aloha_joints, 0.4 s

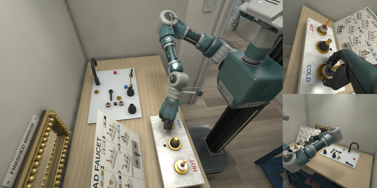R joints 115 26 -116 127 67 -39 54, 392 88 80, 1 -1 -100, 50 87 -1, 41, tips 15 19 124, 24 74 125, 6 74 125, -10 41 60, -22 40 55. Torso joints 583. Base. Camera 566 456 717, -7 -67 -74, -99 12 -2
[2.006, 0.456, -2.030, 2.220, 1.172, -0.677, 0.944, 0.42, 0.015, 0.019, 0.124, 0.024, 0.074, 0.125, 0.006, 0.074, 0.125, -0.010, 0.041, 0.060, -0.022, 0.040, 0.055, 0.583, 0.000, 0.000, 0.000]

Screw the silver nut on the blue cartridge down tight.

[1.916, 0.505, -1.963, 2.075, 1.753, -0.605, -0.042, 0.42, 0.015, 0.018, 0.124, 0.023, 0.074, 0.125, 0.006, 0.075, 0.125, -0.010, 0.041, 0.065, -0.021, 0.039, 0.060, 0.582, 0.000, 0.000, 0.000]
